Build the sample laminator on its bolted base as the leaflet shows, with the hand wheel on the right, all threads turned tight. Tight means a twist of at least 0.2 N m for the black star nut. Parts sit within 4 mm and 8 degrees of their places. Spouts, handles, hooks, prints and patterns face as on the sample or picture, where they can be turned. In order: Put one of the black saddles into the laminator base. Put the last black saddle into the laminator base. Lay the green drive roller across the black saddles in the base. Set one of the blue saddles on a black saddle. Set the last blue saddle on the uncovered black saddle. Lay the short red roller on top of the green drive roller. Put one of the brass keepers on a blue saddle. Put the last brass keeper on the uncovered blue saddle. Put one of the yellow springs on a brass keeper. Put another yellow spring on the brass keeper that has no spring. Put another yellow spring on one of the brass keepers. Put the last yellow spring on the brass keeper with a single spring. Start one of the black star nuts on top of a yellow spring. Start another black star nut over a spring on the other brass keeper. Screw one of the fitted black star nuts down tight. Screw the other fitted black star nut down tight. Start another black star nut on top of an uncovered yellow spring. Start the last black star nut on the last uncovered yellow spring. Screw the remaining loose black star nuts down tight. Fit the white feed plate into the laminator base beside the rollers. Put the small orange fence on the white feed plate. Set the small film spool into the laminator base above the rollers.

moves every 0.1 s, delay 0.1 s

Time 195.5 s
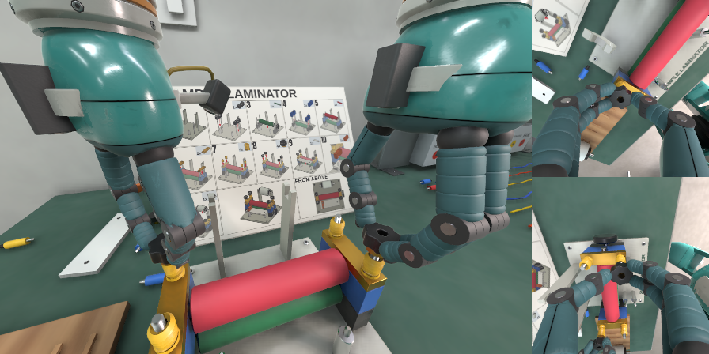C526 R529533280498600496530496405020t500481645i512516646m488519646e594439271 L479534279499600500567500426019t500521645i512486646m488483646e404479278 E500526

L499500498500556501500
L498500498500556501500
L498500499500556501500
L498500499500556500500
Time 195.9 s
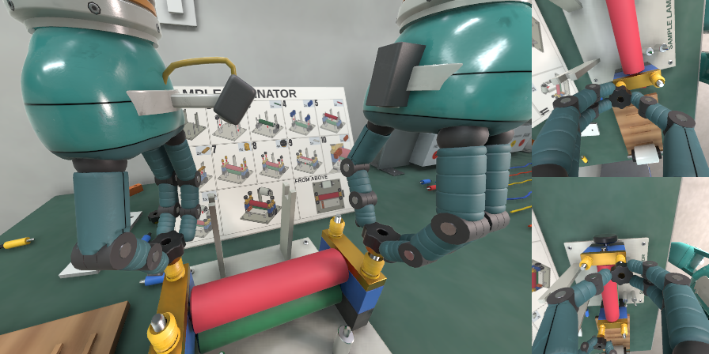C526 R529533280498600496530496405020t500481645i512516646m488519646e594439271 L479534279499600501490501401019t500521645i512486647m488483646e405479278 E500526

L498500499500556500500
L498500500500555501500
L498500500500553501500
L498500500500548501500
